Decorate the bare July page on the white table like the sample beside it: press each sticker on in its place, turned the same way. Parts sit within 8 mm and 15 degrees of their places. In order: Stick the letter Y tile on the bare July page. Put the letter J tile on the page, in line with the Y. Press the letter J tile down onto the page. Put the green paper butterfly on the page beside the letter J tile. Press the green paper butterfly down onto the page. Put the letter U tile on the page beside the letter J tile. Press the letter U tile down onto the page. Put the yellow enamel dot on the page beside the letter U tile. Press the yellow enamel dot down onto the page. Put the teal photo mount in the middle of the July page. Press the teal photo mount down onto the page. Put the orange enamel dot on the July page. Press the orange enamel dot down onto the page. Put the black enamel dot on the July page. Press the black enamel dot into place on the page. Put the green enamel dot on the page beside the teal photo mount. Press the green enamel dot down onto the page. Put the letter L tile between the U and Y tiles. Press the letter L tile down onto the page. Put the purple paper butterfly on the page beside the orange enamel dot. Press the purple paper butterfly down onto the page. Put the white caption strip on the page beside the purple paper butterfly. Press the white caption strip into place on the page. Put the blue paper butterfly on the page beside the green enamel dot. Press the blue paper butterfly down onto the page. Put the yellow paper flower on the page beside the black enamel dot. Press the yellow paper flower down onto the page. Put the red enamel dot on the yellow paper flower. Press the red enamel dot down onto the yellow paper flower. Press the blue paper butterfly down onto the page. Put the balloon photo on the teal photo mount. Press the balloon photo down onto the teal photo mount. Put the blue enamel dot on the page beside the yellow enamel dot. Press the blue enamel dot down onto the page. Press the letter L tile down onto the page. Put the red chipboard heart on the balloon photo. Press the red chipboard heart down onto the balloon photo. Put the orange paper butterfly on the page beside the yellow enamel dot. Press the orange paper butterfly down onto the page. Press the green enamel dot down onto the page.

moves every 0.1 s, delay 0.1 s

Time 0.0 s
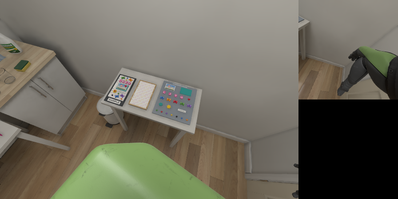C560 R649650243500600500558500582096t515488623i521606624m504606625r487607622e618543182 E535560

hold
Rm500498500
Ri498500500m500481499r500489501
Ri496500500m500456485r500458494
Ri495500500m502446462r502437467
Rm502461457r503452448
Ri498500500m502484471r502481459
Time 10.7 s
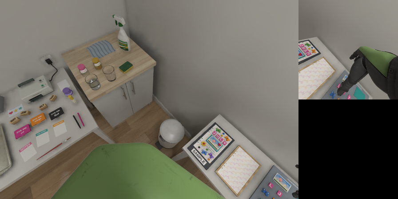C560 R649650243500600500558500582072t515488623i515606624m506543574r490540566e618543182 E535560

E498500
E486498
E462495
E432490
E401486
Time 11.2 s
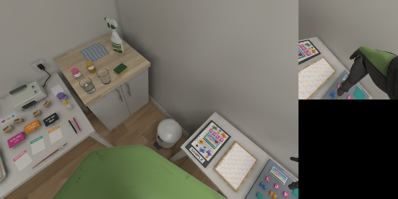C559 R647650262500600500546500589072t515488623i515606624m506543574r490540566e624544197 E527559

E374482
E354480
E343478
E341478
E348479
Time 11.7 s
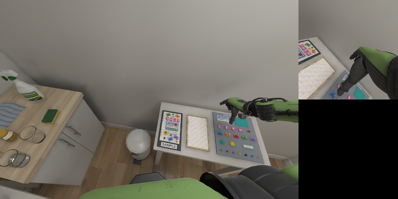C554 R597651345500600500481500598072t515488623i515606624m506543574r490540566e619545280 E489554

E363481
E388484
E418488
E452493
hold
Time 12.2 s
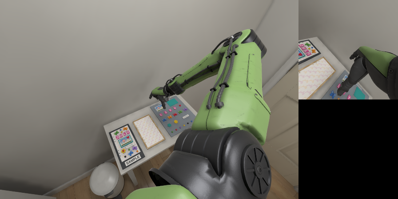C548 R506653379500600500424500565072t515488623i515606624m506543574r490540566e564547342 E450548

hold
hold
hold
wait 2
R502499504498500501500t500504501i500496501
R505498509497500503500t500512502i500489502
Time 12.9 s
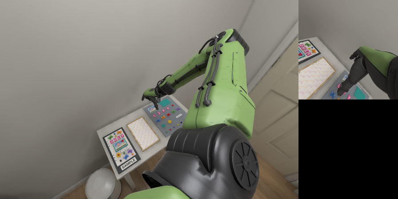C548 R502653379500600500422500563072t515488623i515605624m506543574r490540566e561547343 E449548

R511497515495501505500t500512501i500487501
R518496520493502506500t500511499i500487495
R526493525492503507500t500509493i500489489
R532491528492504506500t500511486i501488483
R535489528493506505500t501511484i501490488
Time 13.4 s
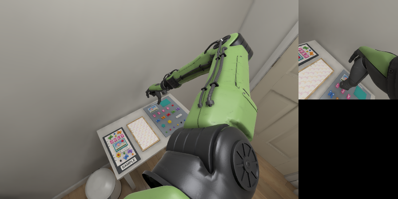C548 R510651388491599490424500565044t515505623i515585620m506543574r490540566e565550341 E449548

R535489525494507504500t501512489i501490494
R533490522496508502500t500506497i499501500
R531492519498508501500t500504498i500498499m500500499r500500499
R524495514499507500500t500503499i500496500m500500501r500500499
R516498510500505499500t501503498i501495499m500500501r501500500
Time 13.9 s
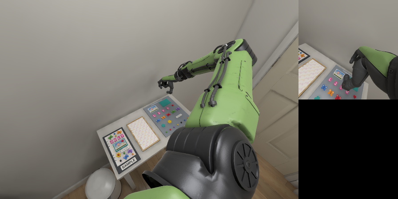C548 R529646401482597482434501575024t516520607i516574608m506543574r490540566e568553339 E449548

R508500505500503499500t500503500r500500501
Rt500502500
Rt500498500i500499500
R499500500t500501499i500496499m500500498r500500498
Rt500500499i500499500m500500499r500500499
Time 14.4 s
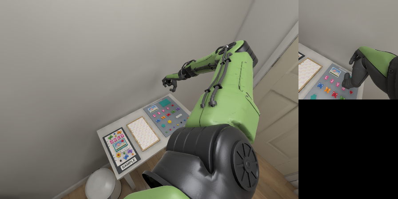C548 R532645403482597483437502578020t517522606i517570607m506543575r490540566e569553339 E449548

R500502500t500504499i500497499m500500498r500500499
R500507500t500501501i499502501m500500501r500500501e500507500
R500512500e500512500
R499517500e500516500
R499521500i500501500e500520500
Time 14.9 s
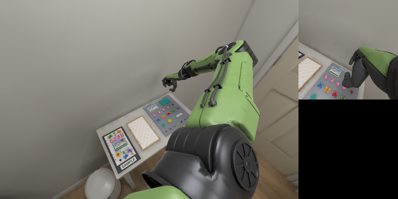C548 R532645403482597483437502577017t517524607i517570608m506543574r490540566e568552339 E449548

R500524501e501523500
R500528501e501523499
R500527500500500500500e501523499
R500525501e501522499
R499523502e500522500
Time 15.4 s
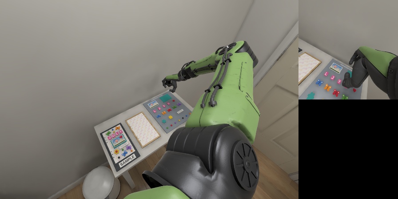C548 R532647403483597483437502578018t517524607i517570608m506543574r490540566e569552339 E449548

R499524502e500522500
R499524501e500522500
R500524501e501522500
R500523502e500522500
R500523502e500522500
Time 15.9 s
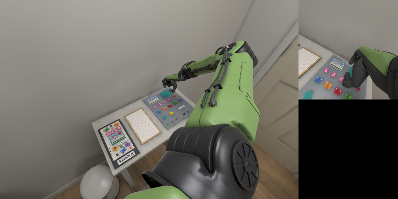C548 R532647403483597484437502578018t517524607i517570608m506543574r490540566e569554339 E449548

R499523501e500522500
R499524501e500522500
R499523501e500522500
R500523501e500522500
R500524502e501522500
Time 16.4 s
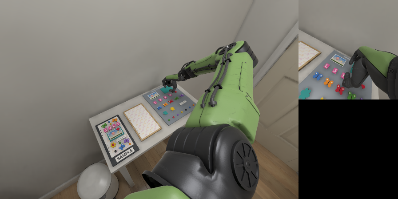C548 R532646403482597483437502578018t517524607i517570608m506543574r490540566e569552339 E449548

R500525501e501522500
R499523501e500522500
R499523501e500522500
R499521502e500521500
R500517501e499520501
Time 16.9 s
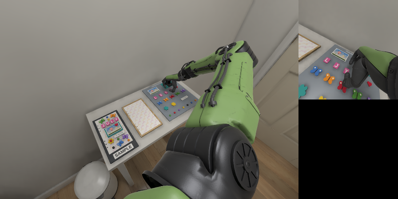C548 R532646403482597483437502578018t517524607i517570608m506543574r490540566e569552339 E449548

R500511501e499514500
R500506500e500507500
hold
hold
R497506503504504496500
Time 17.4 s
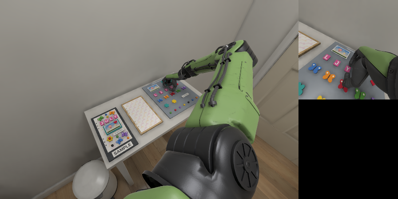C548 R532645403482597483437502578018t517524607i517570608m506543574r490540566e568553339 E449548

R495512506508507493500
R495511504507506494500
R498508501504504495500
R500505500502502497500
R500503500502501498500
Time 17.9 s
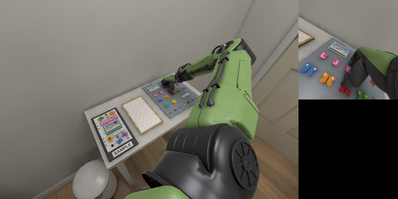C548 R531650406490599493444500583018t517524607i517570608m506543574r490540566e567552340 E449548

R500502500501501499500
hold
hold
Rt501504500i501496500
Rt501505500i501495500
Ri501495500
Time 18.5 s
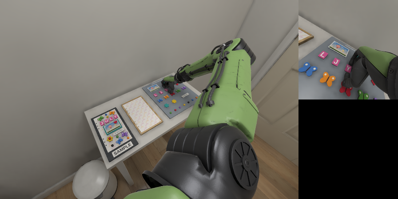C548 R531651406491599494445500583015t517526607i517568608m506543574r490540566e567552340 E449548

Ri500495500
Ri500495500
Rt500502500i499500500
Rt500499499i500499499
Rt500502498i501496498m500500499r500500499
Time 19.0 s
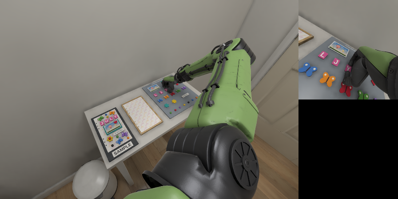C548 R531651406491599494445500583010t517529607i517564608m506543574r490540566e567552340 E449548

Ri501495498m500500497r500500497
R500499499499499501500t501503499i501495498
R500496500498498503500i501494498m500500497r500500497
R500491501497496504500t500505498i501493498m500500497r500500497
R501487501496495505500t500506497m500500497
